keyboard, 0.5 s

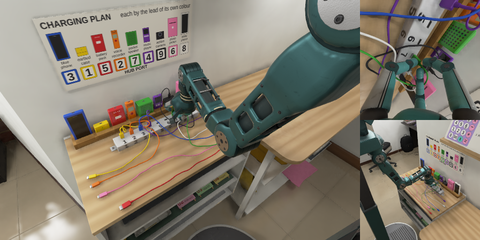R -20 522 648, -37 75 55, -42 -67 62, 15, tips 0 -15 153, 13 8 153, -15 9 153. Base. Camera 592, 1 67 74, 100 -1 0

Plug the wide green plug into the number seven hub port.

> d1 r1 s1 x10 thumb 0 2 0 index -3 -2 0 middle 3 -2 0
